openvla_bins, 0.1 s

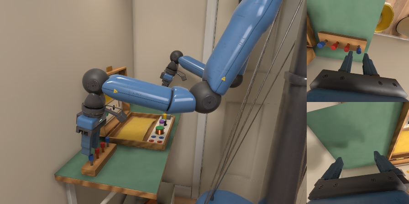R 55 -58 1190, -34 87 37, -24 30 -92, 94. L -205 147 637, -19 92 35, -24 30 -92, 32. Base. Camera 430, 1 -95 -31

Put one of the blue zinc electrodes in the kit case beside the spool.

128 128 128 128 128 128 254 128 128 128 128 128 128 88 128 128 128
